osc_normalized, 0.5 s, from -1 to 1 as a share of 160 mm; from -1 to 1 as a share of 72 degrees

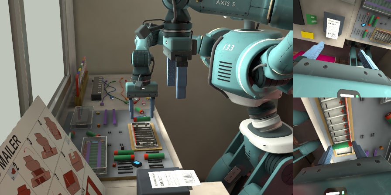R 405 -23 79, 0 0 -100, 100 3 0, 62. L 360 381 285, 0 0 -100, 0 -100 0, 110. Base. Camera 517 1170 485, -10 -96 -27, -99 11 0

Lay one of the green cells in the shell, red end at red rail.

[-0.008, 0.680, -0.045, -0.001, -0.002, -0.022, 0.06, 0.000, 0.000, 0.000, 0.000, 0.000, 0.000, -1.00, 0.000, 0.000, 0.000]
